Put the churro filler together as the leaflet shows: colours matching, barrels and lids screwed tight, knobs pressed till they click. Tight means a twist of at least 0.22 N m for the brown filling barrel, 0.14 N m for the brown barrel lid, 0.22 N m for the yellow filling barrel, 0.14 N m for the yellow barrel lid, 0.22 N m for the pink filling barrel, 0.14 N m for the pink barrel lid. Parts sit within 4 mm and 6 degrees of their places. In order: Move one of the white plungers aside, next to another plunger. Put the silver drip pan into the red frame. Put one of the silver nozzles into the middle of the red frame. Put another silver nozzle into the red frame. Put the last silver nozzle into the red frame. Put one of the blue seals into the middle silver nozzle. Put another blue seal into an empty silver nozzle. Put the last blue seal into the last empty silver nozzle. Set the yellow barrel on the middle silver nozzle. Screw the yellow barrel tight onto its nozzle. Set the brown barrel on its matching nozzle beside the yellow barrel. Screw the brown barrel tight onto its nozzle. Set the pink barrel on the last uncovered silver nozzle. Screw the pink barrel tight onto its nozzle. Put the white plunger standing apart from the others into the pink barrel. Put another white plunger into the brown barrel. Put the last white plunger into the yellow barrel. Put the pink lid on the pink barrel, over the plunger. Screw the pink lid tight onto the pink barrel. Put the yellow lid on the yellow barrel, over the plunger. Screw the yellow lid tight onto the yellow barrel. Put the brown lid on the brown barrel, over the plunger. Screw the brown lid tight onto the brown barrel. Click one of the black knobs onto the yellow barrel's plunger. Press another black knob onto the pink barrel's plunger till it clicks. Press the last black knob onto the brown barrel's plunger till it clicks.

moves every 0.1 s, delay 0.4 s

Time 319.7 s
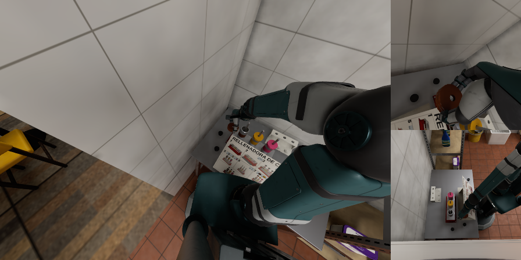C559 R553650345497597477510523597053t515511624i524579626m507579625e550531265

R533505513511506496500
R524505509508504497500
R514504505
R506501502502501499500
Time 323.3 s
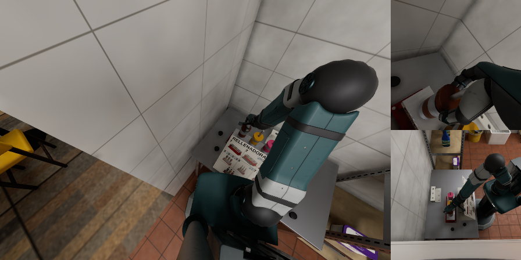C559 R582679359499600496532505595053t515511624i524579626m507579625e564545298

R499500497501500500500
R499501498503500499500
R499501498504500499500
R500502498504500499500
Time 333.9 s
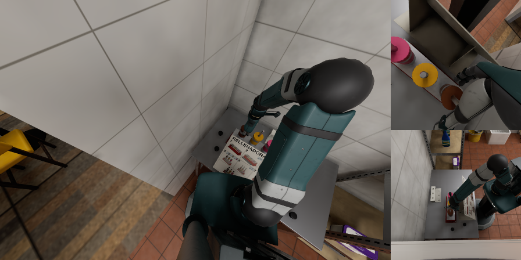C559 R584671355534580550455560434091t515494624i524600625m506599626e561543296

R495502499501544500500
R493502500501554500500
R492501501501558499500
R493502503501559500500m498498501
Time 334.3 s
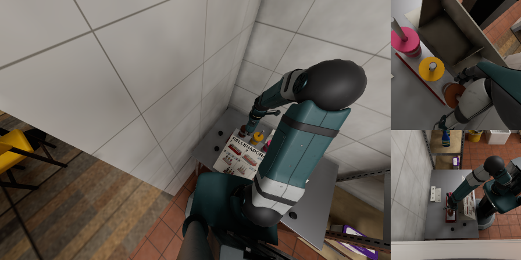C559 R586673357534580549454560434092t515494624i524600625m507601625e563546300

R495502504501559500500m498497501
R497502505501559500500
R499502506500559500500m498496501
R500502505500559500500m498495501
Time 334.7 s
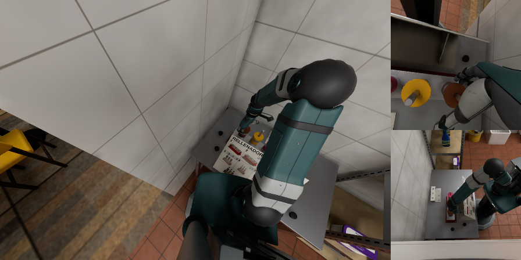C559 R584674355559580513422560482092t515494624i524600625m508602625e561547302

R502502504500559500500
R503502502500559500500m498494501
R503502501500559500500
R503502499500560500500
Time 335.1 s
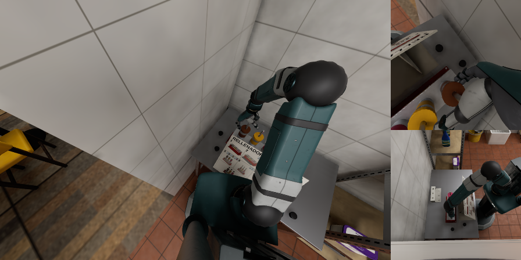C559 R582674356550580465434560545092t515494624i524600625m507602625e562549305

R503502498499560500500m500494501
R503502496499559501500
R502502495499558501500i500498501m500494502
R501502495499559501500m500494502
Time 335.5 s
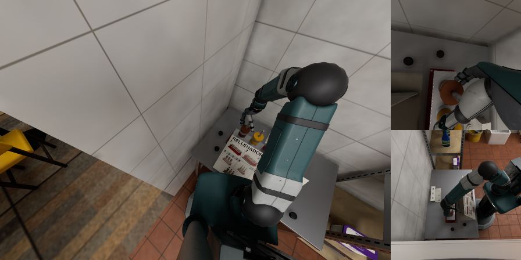C559 R580674356509580441489560579092t515494624i524600625m505601625e565551306

R499502495499559501500m501494501
R497502496499559501500i500497501m501494501
R495502497499558501500
R494502498499559501500i499497501
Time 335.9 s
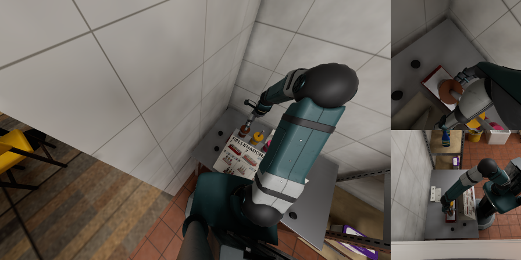C559 R580674357462580454551559562093t515494624i524601625m505601625e567550304

R494502499498559501500i499496500
R494503500498558501500m500492500
R495503501499558501500
R495503502499559500500i498495501
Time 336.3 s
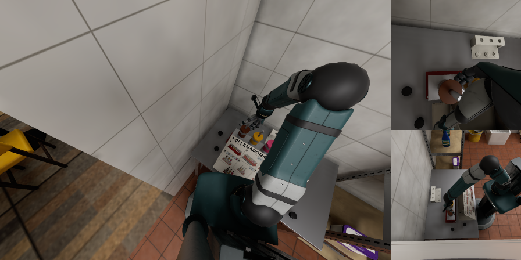C559 R579674358440580498580560505093t515494624i524601625m506601626e567548301

R495502501499559500500i498495501m499490501
R495502502499557500500i497495501m498489502
R495502503499550500500m496488502
R496502504500540500500i496495501m496487502
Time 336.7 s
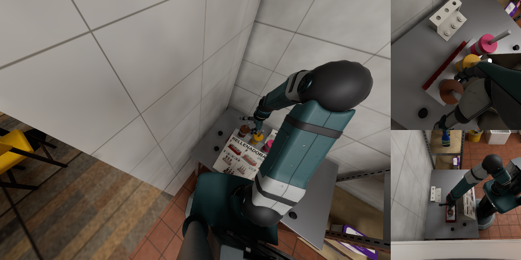C559 R579674360457580543557561445093t515494624i525601625m508603624e564546299

R498502504501524499500m496487502
R498501505i495495502m496487502
R496500506501504499500m495487501
hold
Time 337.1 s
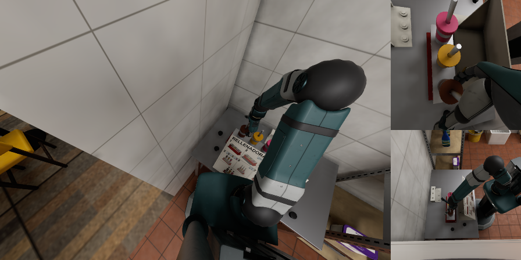C559 R581674361499581559500559419093t515494624i526600625m508602625e562546300

hold
R499499499t500506500i499498501m500495501
R498495493t500512500i501500500m501499500
R498483493t500511500i501501500m502501500
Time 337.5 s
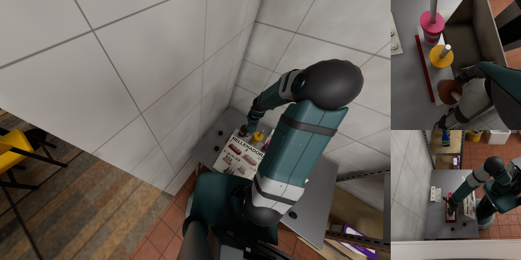C559 R581674360504581559493559419092t515494624i523601626m505600626e562546301

R499470495t500510500i501504499m501503500
R500458498t500499500i500503499m501499500
R498456502499500500500t500504500i500498500m500494499
R489473516496497501500i500492500m500491500
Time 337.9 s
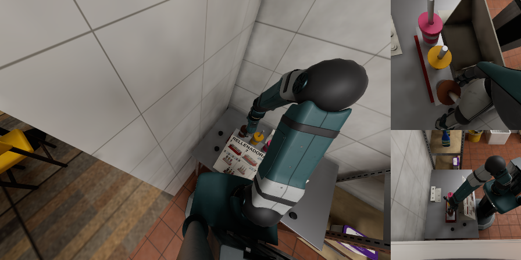C559 R581671358505580560493560420080t515504625i523599627m506598626e561543296

R479495531493493502500t500503500i500493499m500489500
R472513541491491502500t500502500m500488500
R469521541490491502500t500502500i500493499m500495500
R464526528489491502500i500490500m500495500
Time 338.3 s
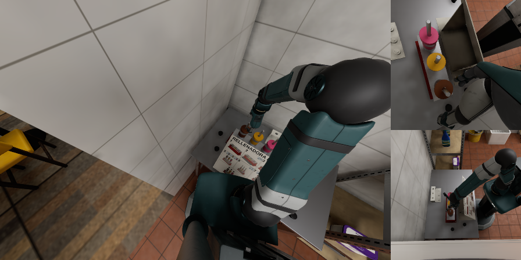C559 R580657359505580559493559420074t515507625i523597627m506595625e559538288

R460528513489490501500t500499500i501500500m500499500
R459527494489490501500t500506499i500499500m500494499
R462525479490491501500t500501500i500496500m500499500
R466524469491491500500t500503500i500496500m500498500
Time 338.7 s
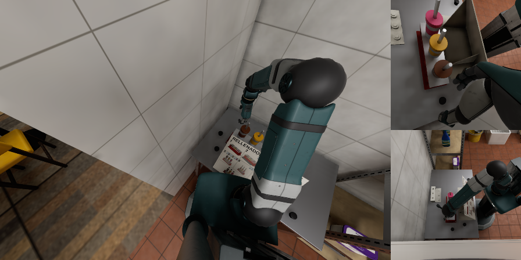C559 R565664374495589545503546411060t515511625i523586626m506584626e555550306

R470526467492492500500t500499500i500497500m500501500
R475532472493493500500i500498500m500501500
R482538478495494500500
R490543487497496500500i500499500
